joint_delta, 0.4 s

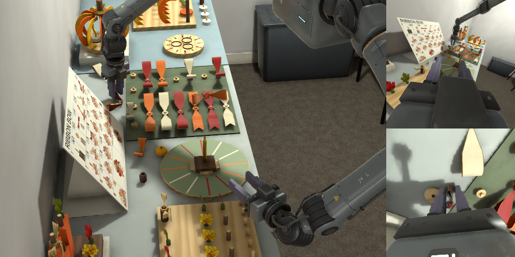R joints 57 48 -93 47 -51 1 -25, 501 -523 25, 7 -3 -100, -91 -42 -5, 25. L joints 1 72 -49 92 -2 65 38, 353 290 217, 24 -97 0, -97 -24 0, 43. Torso joints 733. Base. Camera 838 1339 1255, -26 -76 -60, -94 34 -2

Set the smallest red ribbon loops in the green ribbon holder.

R491480496466512511491500 B500500500
